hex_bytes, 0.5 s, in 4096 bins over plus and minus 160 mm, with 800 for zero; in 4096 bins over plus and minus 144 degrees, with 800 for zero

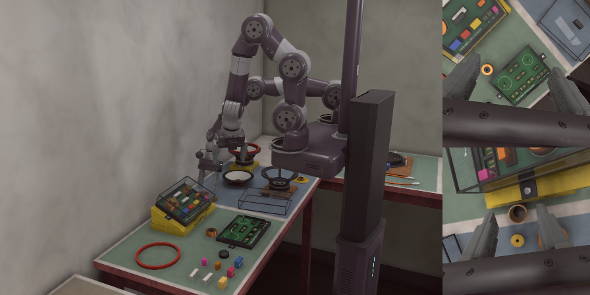R -74 748 1664, -18 91 -36, -89 0 46, 54. L 18 547 1473, -7 93 35, 98 1 18, 94. Base. Camera 828, -1 32 95, 100 2 0

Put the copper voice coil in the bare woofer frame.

7657F79687FE8048058AE800800800800800800000800800800
